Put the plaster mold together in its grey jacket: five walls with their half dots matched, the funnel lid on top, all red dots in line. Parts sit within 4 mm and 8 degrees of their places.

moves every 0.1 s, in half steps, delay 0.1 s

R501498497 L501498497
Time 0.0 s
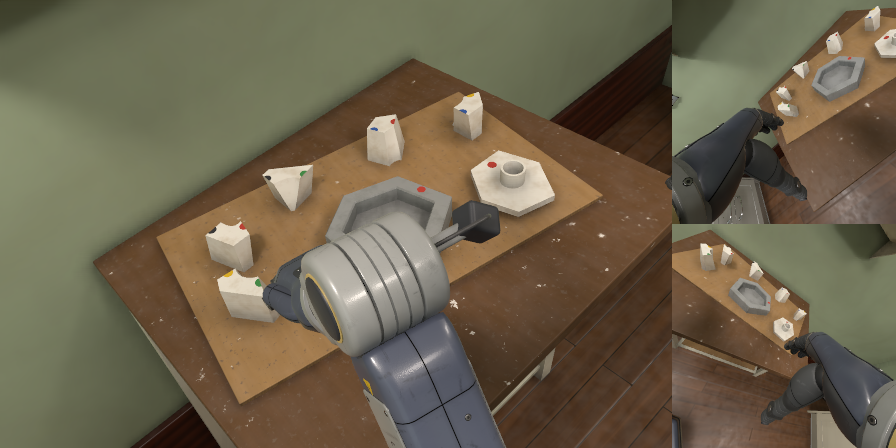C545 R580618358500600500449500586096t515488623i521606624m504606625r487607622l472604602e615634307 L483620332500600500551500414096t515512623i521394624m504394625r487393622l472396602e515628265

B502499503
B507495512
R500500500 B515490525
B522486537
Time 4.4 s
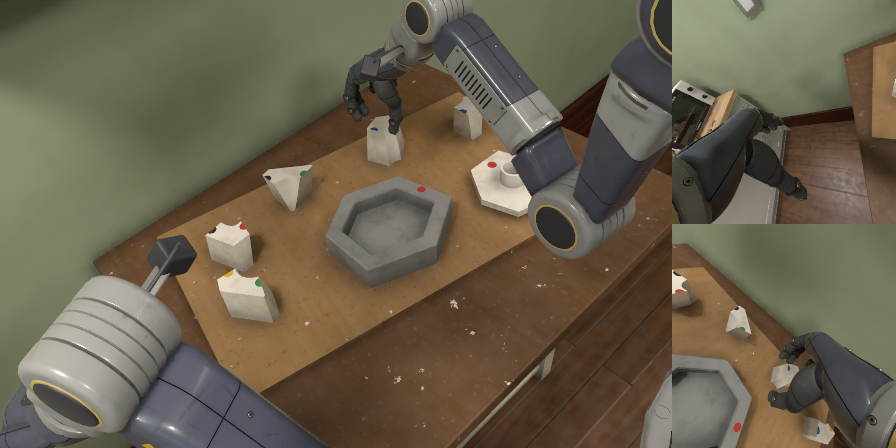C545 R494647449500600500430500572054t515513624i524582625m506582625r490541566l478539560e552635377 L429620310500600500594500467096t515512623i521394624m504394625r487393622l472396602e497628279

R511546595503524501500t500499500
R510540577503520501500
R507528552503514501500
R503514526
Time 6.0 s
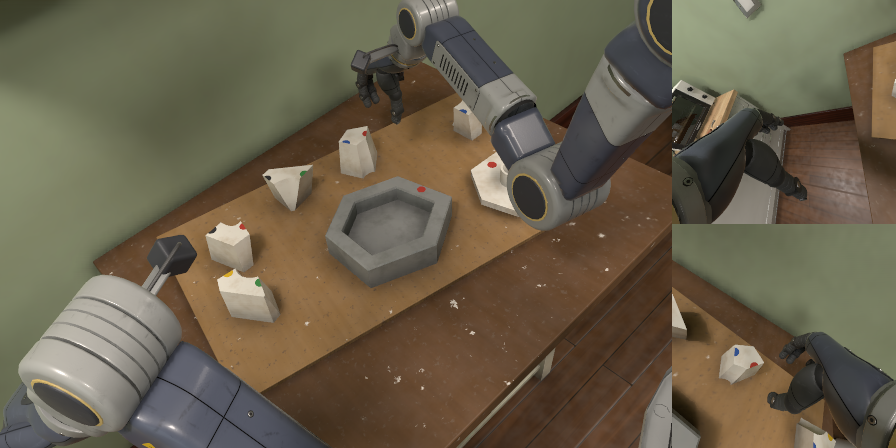C545 R496658471500600500445500583056t515511624i524582625m506582625r490541566l478539560e547632386 L430620310500600500594500467096t515512623i521394624m504394625r487393622l472396602e497628279

R489498493500498500500
R475498485500496500500
R461498476500494500500
R454496473501494502500
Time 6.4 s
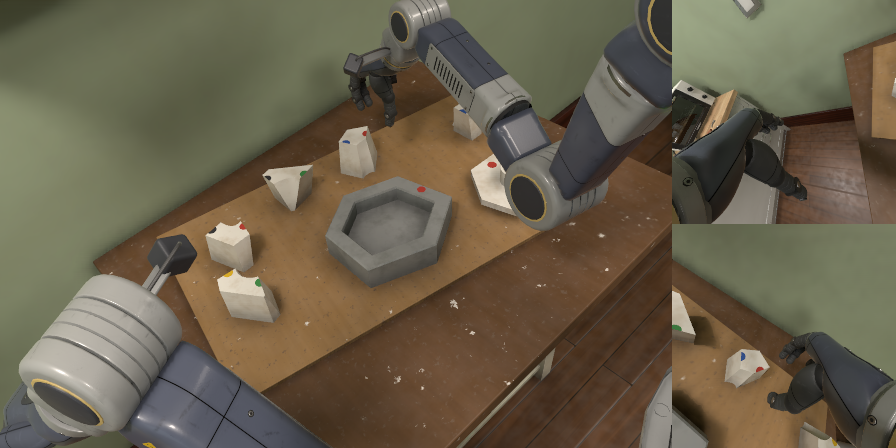C545 R492658469500600500443500582056t515511624i524582625m506582625r490541566l478539560e547632386 L430620310500600500594500467096t515512623i521394624m504394625r487393622l472396602e497628279

R457496474501494502500
R470498480500496500500
R485498490500498500500
R495498496
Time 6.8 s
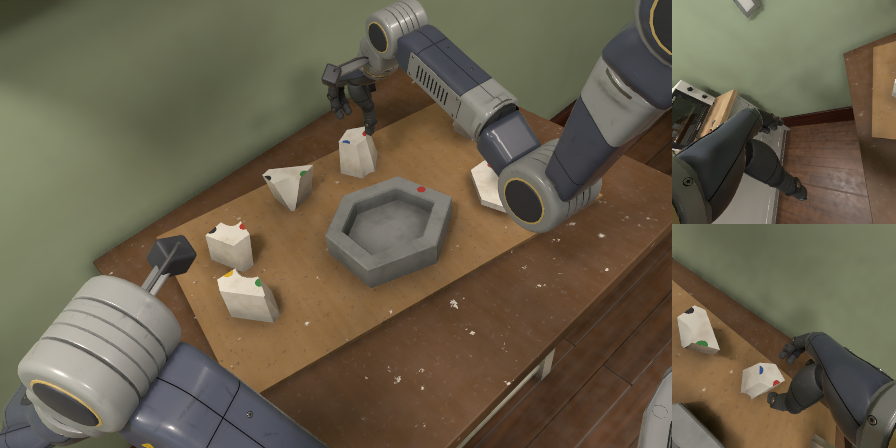C545 R484658464500600500440500580056t515511624i524582625m506582625r490541566l478539560e545631385 L429620310500600500594500467096t515512623i521394624m504394625r487393622l472396602e497628279

hold
hold
R502512499
R500528500t500505500i500496500m500496500
R502538499i500495500m500495500
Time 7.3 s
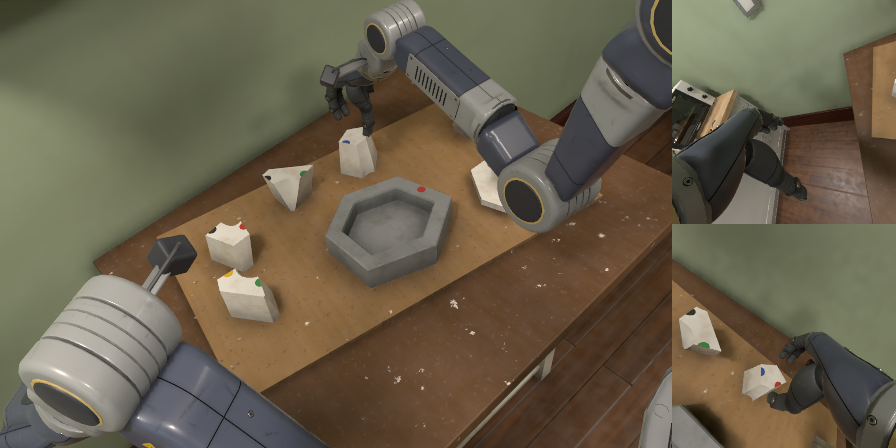C545 R483659464500600500440500580056t515511624i524582625m506582625r490541566l478539560e545631385 L430620310500600500594500467096t515512623i521394624m504394625r487393622l472396602e497628279

R502540499t500505500i500495500
R502532499t500504500i500495500m500495500
R501520497t500504500i500495500m500495500
R501510497t500504500i500495500m500495500
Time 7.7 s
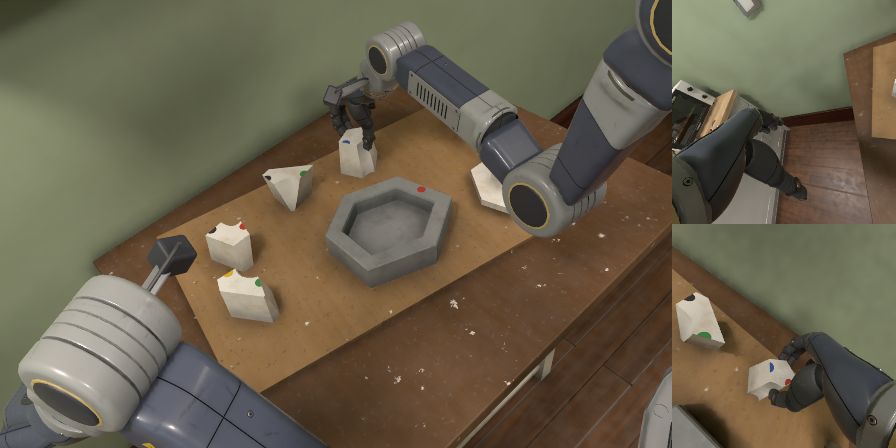C545 R483667465500600500440500580046t515516624i524577625m506577625r490541566l478539560e546632384 L430620310500600500594500467096t515512623i521394624m504394625r487393622l472396602e497628279

Rt500504500i500501500m500501500
Rt500501500i500499500m501500500
Rt500506499i500497499m500497499r500500499l501500499
Rt501510498i499493499m500493498r500500497l501500497
Rt501513498i499492499m500491498
Rr500500497
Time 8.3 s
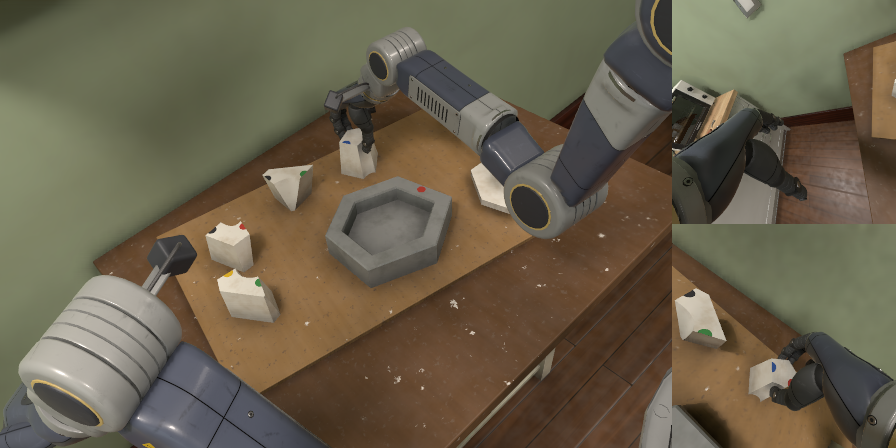C545 R483669465500600500440500580039t515520624i524574625m506574625r490541565l479539559e546632383 L430620310500600500594500467096t515512623i521394624m504394625r487393622l472396602e497628279

Rt501513497i499492499r500500497l501500498
Rt501514497l501500498
Rr500500497l500500498
Rr500500497l500500498
R502496496
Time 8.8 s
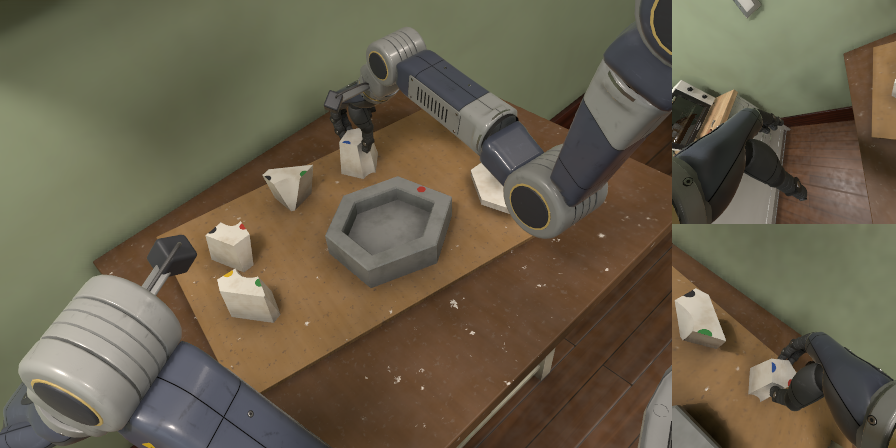C545 R483669465500600500440500580038t515520624i524573625m506574625r490540560l479539555e546632383 L430620310500600500594500467096t515512623i521394624m504394625r487393622l472396602e497628279

R502494496r500501497l500501498
R502488499
R502478499
R501456497r500501499l500501498
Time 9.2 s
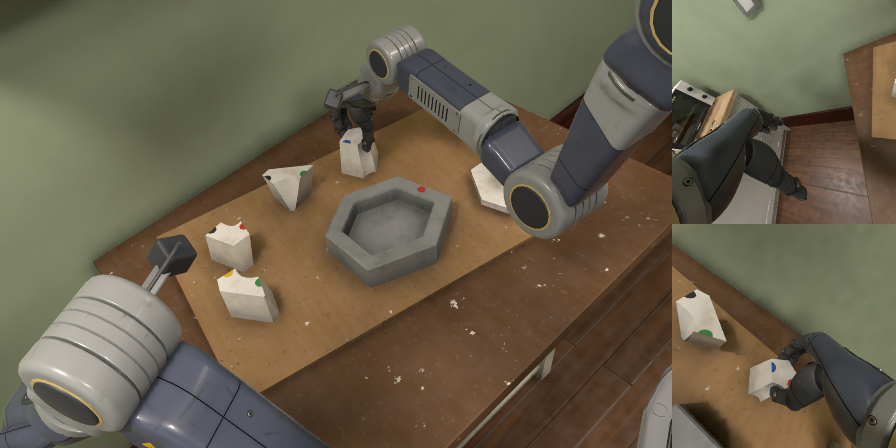C545 R483668464500600500440500580038t515520624i524573625m506573625r490541557l478540553e546632383 L429620310500600500594500467096t515512623i521394624m504394625r487393622l472396602e497628279

R503434494500504500500
R510434478500514500500
R521448456500524500500r499501499
R531470429500540500500
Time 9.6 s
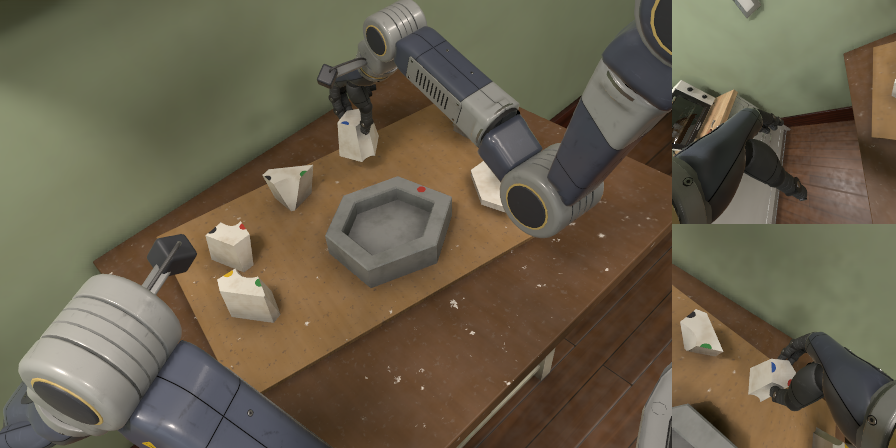C545 R485656461500600500446500584038t515520624i524573625m506573625r490542557l478541551e545632383 L429620310500600500594500467096t515512623i521394624m504394625r487393622l472396602e497628279

R537488409500554500500
R543496399499560498500
R544498401499560498500
R538498413500552500500
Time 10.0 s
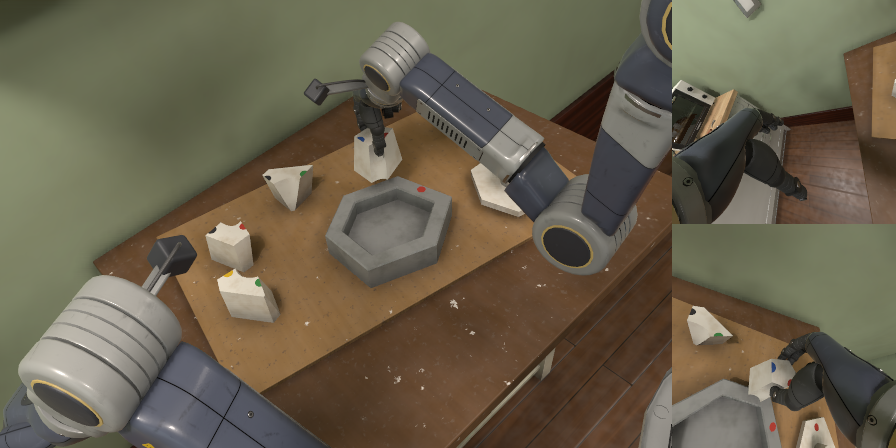C545 R493653441500600500483500599038t515520624i524573625m506573625r490542556l478541551e552636372 L430620310500600500594500467096t515512623i521394624m504394625r487393622l472396602e497628279

R532500431500542500500
R520500458499526498500
R510500481499512498500
R504500491499506498500
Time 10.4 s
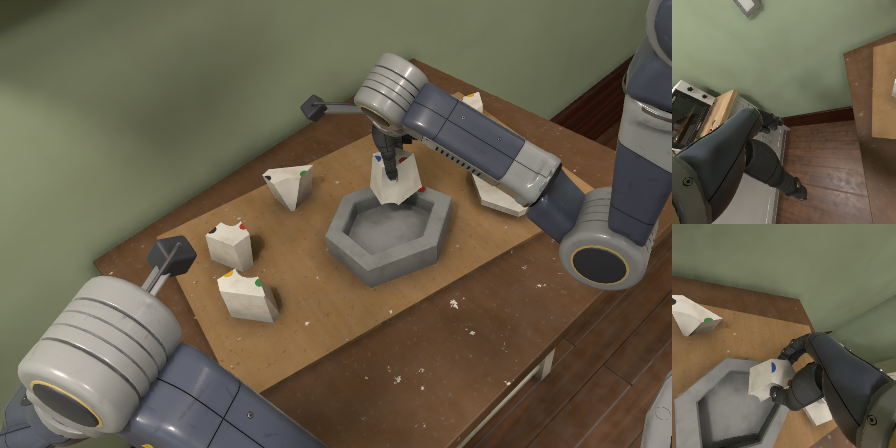C545 R498653429499600501510499600038t515520624i524573625m506573625r490542556l478541551e558637367 L429620310500600500594500467096t515512623i521394624m504394625r487393622l472396602e497628279

hold
hold
R503498498
hold
hold
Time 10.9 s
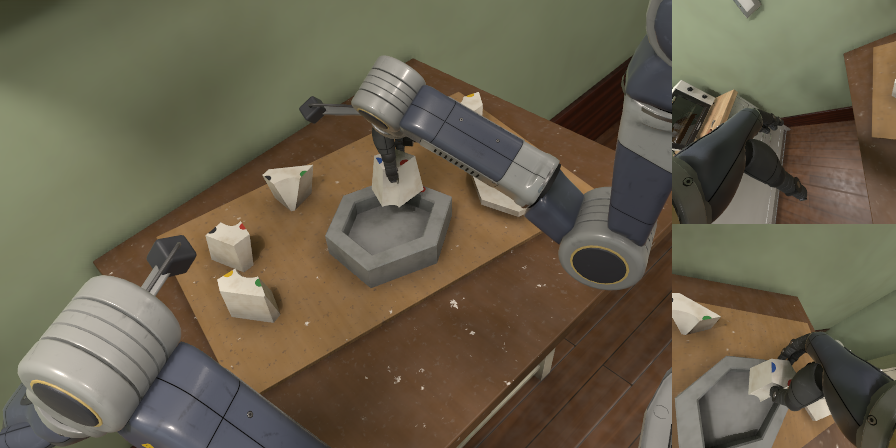C545 R498653428500600501512499599038t515520624i524573625m506573625r490542556l478541551e558637367 L429620310500600500594500467096t515512623i521394624m504394625r487393622l472396602e497628279

R499504498498498501500
R496510498
R498516497498500501500
R501518497
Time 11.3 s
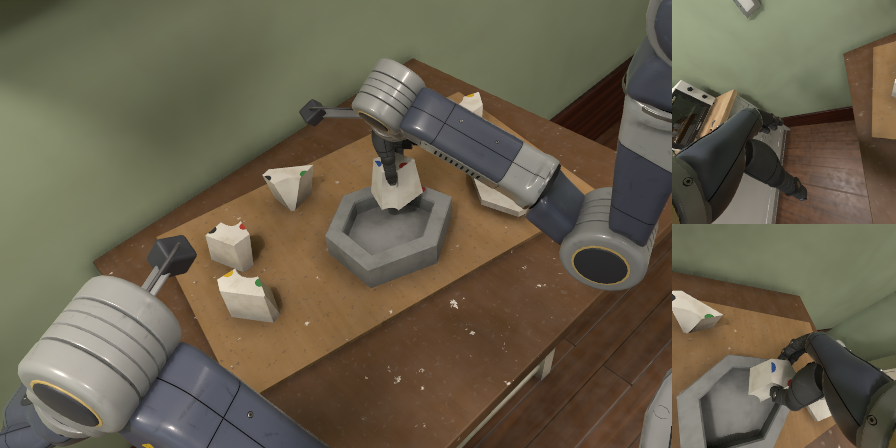C545 R498655428500600499511501599038t515520624i524573625m506573625r490542556l478541551e558637367 L429620310500600500594500467096t515512623i521394624m504394625r487393622l472396602e497628279

R502524499
R503528501
R502524503
R502520503
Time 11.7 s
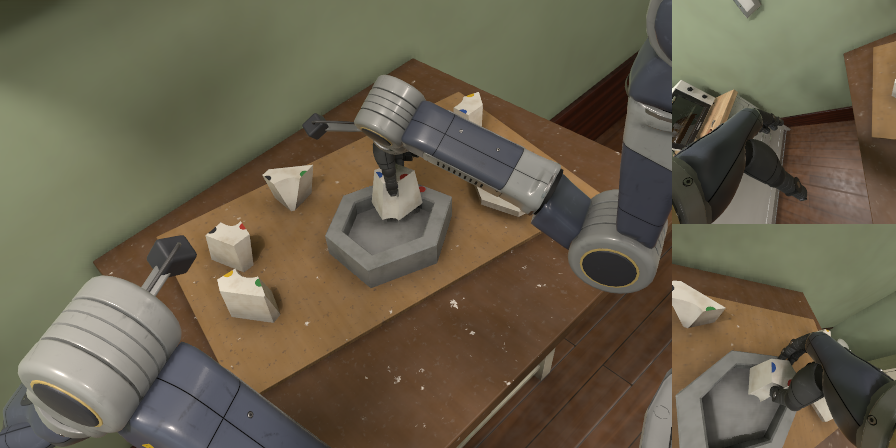C545 R498661428499600499511501599038t515520624i524573625m506573625r490542556l478541551e560637366 L429620310500600500594500467096t515512623i521394624m504394625r487393622l472396602e497628279

R503514501
R503508501
R503506501
R502506499
